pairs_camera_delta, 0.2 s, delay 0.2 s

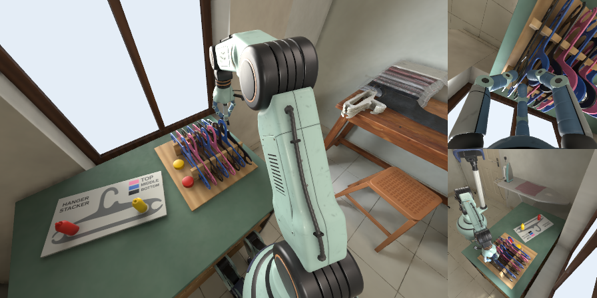R 5 -153 747, 5 64 77, -80 48 -35, 19, tips 0 -18 147, 16 9 146, -15 9 146. Base. Camera 668, 0 -66 -75

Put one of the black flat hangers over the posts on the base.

position x=+1 y=+5 z=+5 rotation rx=+0.1 ry=-0.1 rz=+0.1 grip=-1 index index_x=+0 index_y=+0 index_z=+0 middle middle_x=+0 middle_y=+0 middle_z=+0 | base forward=+0 left=+0 turn_left=+0.0
